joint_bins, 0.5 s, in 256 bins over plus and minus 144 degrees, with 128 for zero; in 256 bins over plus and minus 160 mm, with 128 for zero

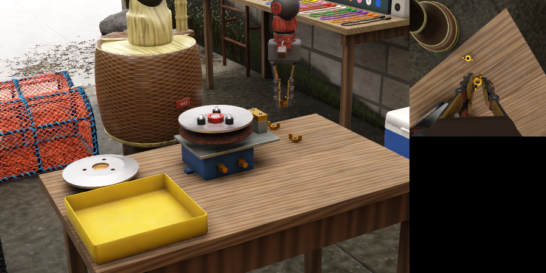R joints -5 23 34 83 0 40 -125, 627 52 116, 0 0 -100, 76 65 -1, 18. Torso joints 263. Base. Camera 1846 -1271 727, -71 59 -37, 65 76 -4

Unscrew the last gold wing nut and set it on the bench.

128 134 130 125 128 122 127 0 128 128 128 128
